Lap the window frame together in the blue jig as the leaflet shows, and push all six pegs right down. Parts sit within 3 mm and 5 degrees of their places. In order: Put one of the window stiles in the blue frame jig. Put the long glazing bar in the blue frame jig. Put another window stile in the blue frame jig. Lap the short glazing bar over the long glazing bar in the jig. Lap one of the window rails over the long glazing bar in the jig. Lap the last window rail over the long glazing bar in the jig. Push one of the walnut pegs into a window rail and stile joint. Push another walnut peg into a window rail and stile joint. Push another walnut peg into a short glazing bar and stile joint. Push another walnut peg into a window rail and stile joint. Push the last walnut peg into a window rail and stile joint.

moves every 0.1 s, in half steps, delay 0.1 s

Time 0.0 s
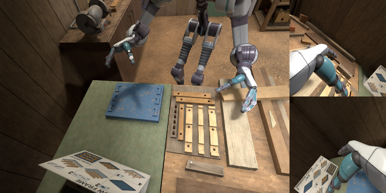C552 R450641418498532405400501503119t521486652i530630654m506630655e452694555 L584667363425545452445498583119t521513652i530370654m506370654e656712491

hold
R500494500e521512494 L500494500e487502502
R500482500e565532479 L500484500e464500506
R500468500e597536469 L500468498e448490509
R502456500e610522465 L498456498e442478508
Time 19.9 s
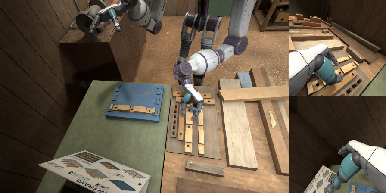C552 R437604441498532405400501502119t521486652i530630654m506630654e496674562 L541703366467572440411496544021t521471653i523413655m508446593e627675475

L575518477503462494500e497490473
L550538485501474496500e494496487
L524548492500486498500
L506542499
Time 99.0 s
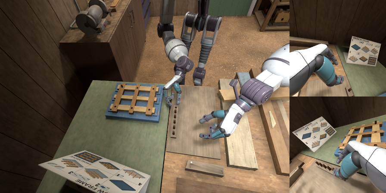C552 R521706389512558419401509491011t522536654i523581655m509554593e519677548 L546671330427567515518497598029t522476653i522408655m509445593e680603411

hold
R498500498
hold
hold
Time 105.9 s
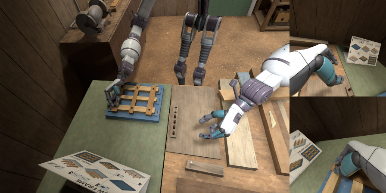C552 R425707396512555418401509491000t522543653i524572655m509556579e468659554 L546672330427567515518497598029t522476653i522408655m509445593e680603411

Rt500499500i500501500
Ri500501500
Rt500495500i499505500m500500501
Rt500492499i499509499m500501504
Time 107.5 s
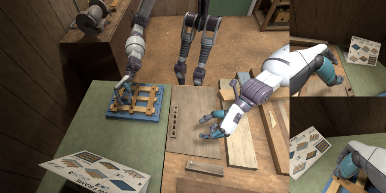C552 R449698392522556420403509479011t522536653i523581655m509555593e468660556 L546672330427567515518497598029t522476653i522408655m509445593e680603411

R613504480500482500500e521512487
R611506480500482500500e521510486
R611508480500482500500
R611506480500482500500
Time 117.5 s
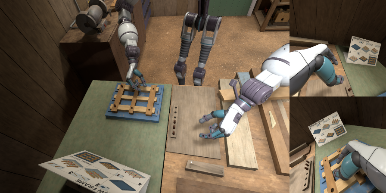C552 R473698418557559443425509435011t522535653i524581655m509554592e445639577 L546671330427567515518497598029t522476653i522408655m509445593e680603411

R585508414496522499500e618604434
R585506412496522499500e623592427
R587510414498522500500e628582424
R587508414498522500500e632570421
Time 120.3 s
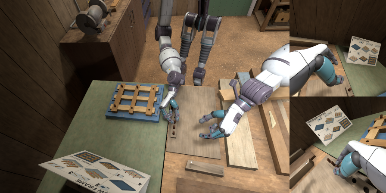C552 R518711364533555423406509466001t522541653i524572655m509554593e514672528 L546672330427567515518497598029t522476653i522408655m509445593e680603411

R500502500t501505499i501495498m500501498
Rt501509497i501492496m500499496
Rt501510497i501491497m500499496
Rt501510497i502490497m500500496
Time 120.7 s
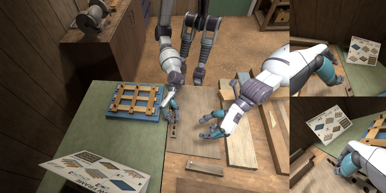C552 R518712364533555423406509466000t521542653i524570655m509554591e514672528 L546672330427567515518497598029t522476653i522408655m509445593e680603411

Rm500500496
R500496500m500500496
R500476500m500500496e487496502
R496450501e479496502
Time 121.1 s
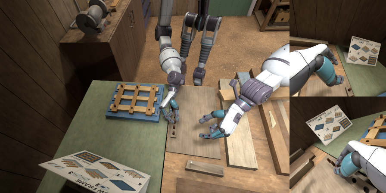C552 R518712364533555423406509466000t521542653i525569655m509554585e514672528 L546672330427567515518497598029t522476653i522408655m509445593e680603411

R476428508m500500496e462494509
R454428520e446494519
R421448530e429492532
R401476539i501491497m500501498e423490541
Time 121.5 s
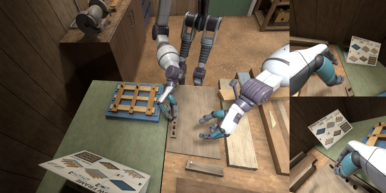C552 R514699366532555423406509467000t521542653i525569655m509554581e507671530 L546672330427567515518497598029t522476653i522408655m509445593e680603411

R390496543e420488546
R389498543e420484546
R389498543502500500500m500501499e423480545
R390498543e425478545
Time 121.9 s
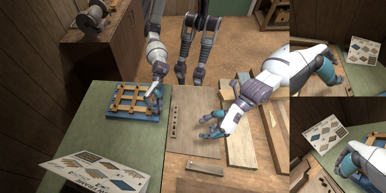C552 R493696374533555423406509467000t521542653i525569655m509555579e492669539 L546672330427567515518497598029t522476653i522408655m509445593e680603411

R390498543e425474545
R390500545e427470546
R390498545e429466544
R395500542
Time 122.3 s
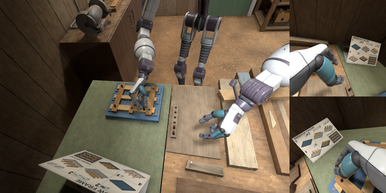C552 R471696383532556424406509467000t521542653i525569655m509556578e477664548 L546672330427567515518497598029t522476653i522408655m509445593e680603411

R417512534502498500500
R445520522
R474518509
R491512502
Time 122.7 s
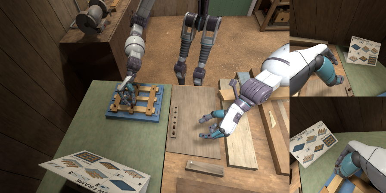C552 R454698390533556424406509466000t521542653i525569655m509556578e467658555 L546672330427567515518497598029t522476653i522408655m509445593e680603411

R500504500500502500500
hold
hold
hold
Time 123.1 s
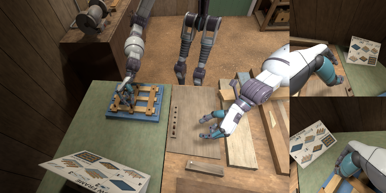C552 R453700390533556424406510467000t521542653i525569655m509556578e467658555 L546672330427567515518497598029t522476653i522408655m509445593e680603411

hold
R500502498
R502506498500498502500
R502508500t502510497
R500508500
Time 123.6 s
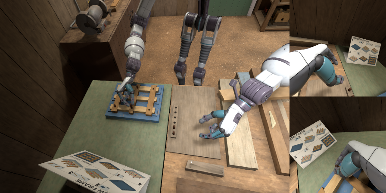C552 R453700390533557424406509466000t521542653i525569655m509556578e467659555 L546672330427567515518497598029t522476653i522408655m509445593e680603411

R500506500
R500506500
R500506500
R500506500
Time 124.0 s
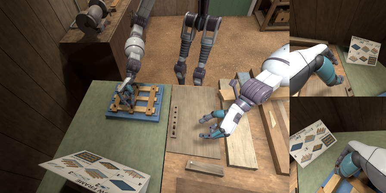C552 R453701390533557424406509466000t522542653i525569655m509556578e468659555 L546672330427567515518497598029t522476653i522408655m509445593e680603411

R500508500
R500512500
R500512500
R500512500
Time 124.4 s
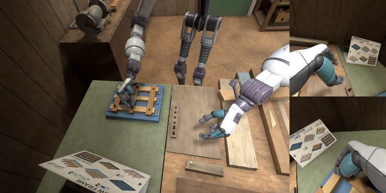C552 R453703390533557424406509466000t522542653i525569655m509556578e469659554 L546672330427567515518497598029t522476653i522408655m509445593e680603411

R500512500e498500498
R500514500
R500512502
R500512500
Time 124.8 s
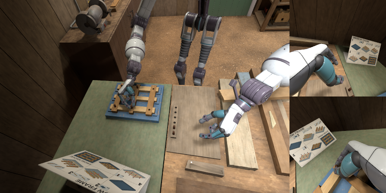C552 R453706390533557424406509466000t522542653i525569655m509556578e469660554 L546672330427567515518497598029t522476653i522408655m509445593e680603411

hold
hold
hold
Rt501508498i501493498
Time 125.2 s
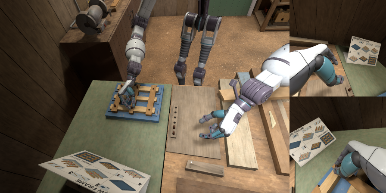C552 R453707390533557424406509466000t522542653i525569655m509556578e469660554 L546672330427567515518497598029t522476653i522408655m509445593e680603411

R500500500t500503499i500497499
Rt500499500i500501500
hold
R500500500t500499500i500501500
Ri500501500
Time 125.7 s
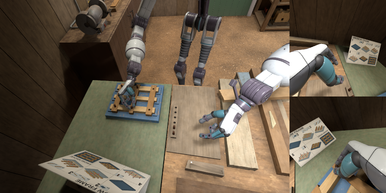C552 R453707390533557424406509466002t522541653i524571655m509556578e469660554 L546672330427567515518497598029t522476653i522408655m509445593e680603411

Rt500497500i500502500
Rt500493500i499509500m500500502
Rt500494500m500496505
Rt500497500i499506500m500499509
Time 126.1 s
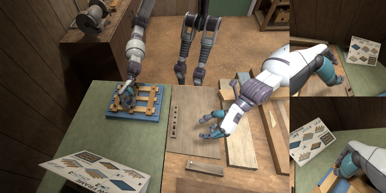C552 R453707390533557424406509466006t522538653i524574655m509555579e469660554 L546672330427567515518497598029t522476653i522408655m509445593e680603411

R500494500t500501500m500500505
R500474500i499501500m500500504
R507452497m499502505
R533448484e499498492
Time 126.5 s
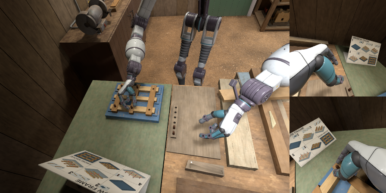C552 R453705390533557424406509466011t522535653i523580655m509554586e469660554 L546672330427567515518497598029t522476653i522408655m509445593e680603411

R569462470m500501504e523512476
R595484458m500500502e549526464
R604500456498500498500m500499502e566532459
R608506455e575532457
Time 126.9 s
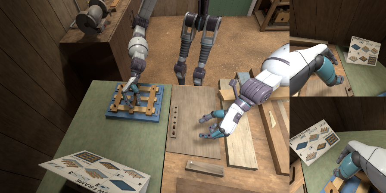C552 R464697385533557424406509466011t522536653i523581655m509555592e473662550 L546672330427567515518497598029t522476653i522408655m509445593e680603411

R608508455e577530455
R608510457498502500500e579528456
R606510454e579524456
R606506454e580518454
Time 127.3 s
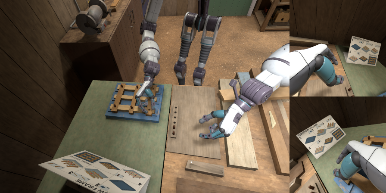C552 R486699376533555424406509466011t522536653i523581655m508554593e488668541 L546672330427567515518497598029t522476653i522408655m509445593e680603411

R606508454498500500500e582514454
R599518457e579510456
R587530459e575508459
R557542468e557504468
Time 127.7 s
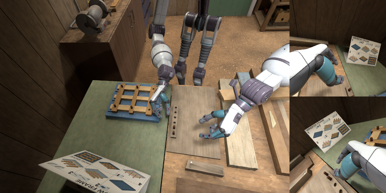C552 R507701366533554423406509466011t522536653i523581655m508554593e504671532 L546672330427567515518497598029t522476653i522408655m509445593e680603411

R528548479e537502478
R506534489e516498489
hold
R500500498
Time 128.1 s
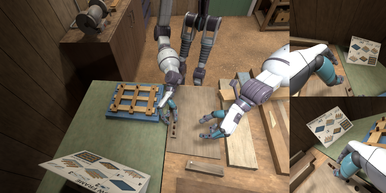C552 R515709361533554423406509466011t522536653i523581655m508554593e512671526 L546672330427567515518497598029t522476653i522408655m509445593e680603411

hold
hold
hold
R502506488
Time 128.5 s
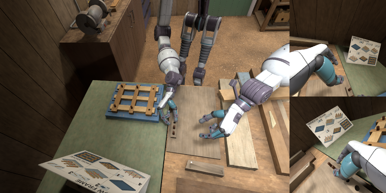C552 R515709361533554423406509466011t522536653i523581655m508554593e512671526 L546672330427567515518497598029t522476653i522408655m509445593e680603411

R504512478
R507514471498500500500
R509512473i500498500
R507506483t500504500i501495500e500492480
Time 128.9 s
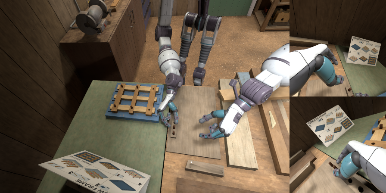C552 R515711357533554422406509466011t522536653i523581655m508554593e514670522 L546672330427567515518497598029t522476653i522408655m509445593e680603411

R501502492i501495500e486492489
Ri501495500
Rt499503500i500495500
Rt499503500i500495500
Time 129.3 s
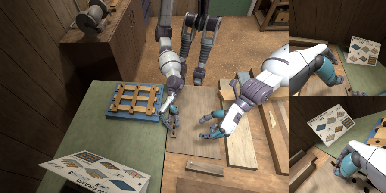C552 R517712355533553422406509466005t522540653i524576655m508554593e514668519 L546672330427567515518497598029t522476653i522408655m509445593e680603411

Rt500503500i501495500
Rt500504500i501494500
R500490500t500502500i500497499
R500466500t501506498i501494497m500500497
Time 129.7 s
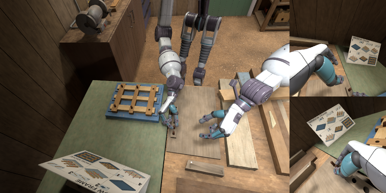C552 R517712355533553422406509466001t521542653i525571656m508554593e514668520 L546672330427567515518497598029t522476653i522408655m509445593e680603411

R497440508504498503500t501510497i501491496m500499496
R488422522509492506500e438494517
R480428541516486511500t501510497i501490497m500500496e410488524
R473456558523480516500m500500496
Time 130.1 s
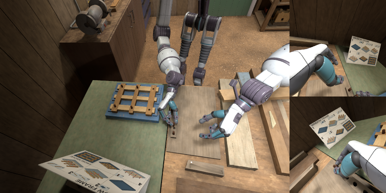C552 R516701357533556424407508465000t521543653i524570655m508553589e508668522 L546672330427567515518497598029t522476653i522408655m509445593e680603411

R471482568527474517500i502490497m500500496
R471494572529472518500m500500496
R468494573527472517500e398466534
R465494581525470517500m500500496e395460540
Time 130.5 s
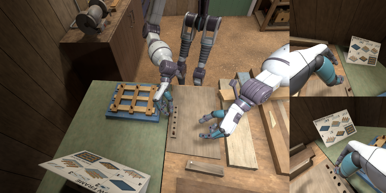C552 R510696371536572440412504453000t521543653i525570655m508554584e489665529 L546672330427567515518497598029t522476653i522408655m509445593e680603411

R459498592522468512500e392458556
R455500602515464505500m500501497e391454576
R452500605507464495500e391450594
R450498605497464485500e397444607
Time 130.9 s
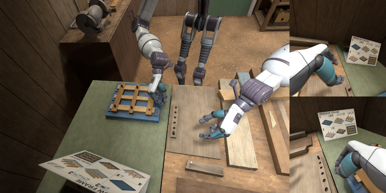C552 R503696389539583459423504436000t521543653i525570655m508554580e469657540 L546672330427567515518497598029t522476653i522408655m509445593e680603411

R455504600492466476500m500501499e405438609
R459506592487468473500e413430600
R461502580483474472500e420424581
R465502567484478475500e422418557
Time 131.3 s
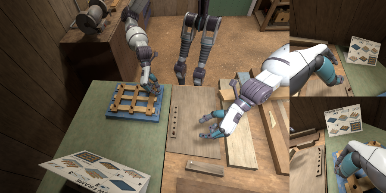C552 R496696410557575466441509420000t521543653i525570655m508556579e451646561 L546671330427567515518497598029t522476653i522408655m509445593e680603411

R471502558486480475500e422406528
R475506548489484480500e428406507
R475512534492490486500e444422494
R485520526496492489500e464446485
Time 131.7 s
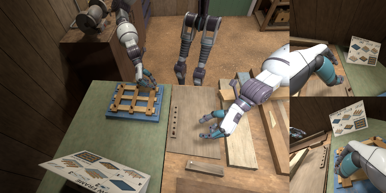C552 R491696422572562468454508412000t521543653i525570655m508556579e436629569 L546671330427567515518497598029t522476653i522408655m509445593e680603411

R489518516497494493500e480466486
R493510507e491484492
R500506502t502509498e499498496
R504504501500500498500e500504498
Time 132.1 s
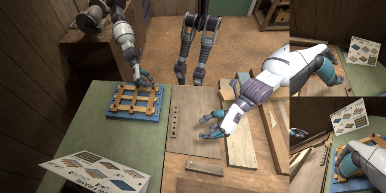C552 R488699426576558470458508410000t521543653i525570655m508556579e431621567 L546671330427567515518497598029t522476653i522408655m509445593e680602411

hold
hold
hold
R498502500502500500500
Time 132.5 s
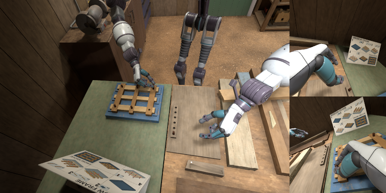C552 R489700426576557470458508410000t521543653i525570655m508556579e431622567 L546672330427567515518497598029t522476653i522408655m509445593e680603411

R498506502504498499500
R498508502504498499500
R500508500
R500506500
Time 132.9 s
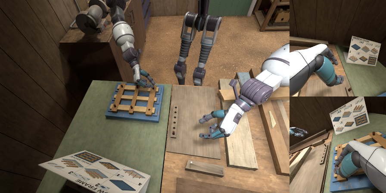C552 R488701426577557472459511409000t521543653i525570655m508556579e431622567 L546672330427567515518497598029t522476653i522408655m509445593e680603411

R500506500
hold
R500506500
R500506500
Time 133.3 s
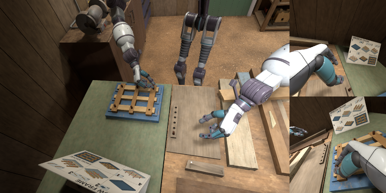C552 R489702426577558472459511409000t521543653i525570655m508556579e432623566 L546672330427567515518497598029t522476653i522408655m509445593e680603411

R500508500
R500508500
R500510502t503510497
R500512502
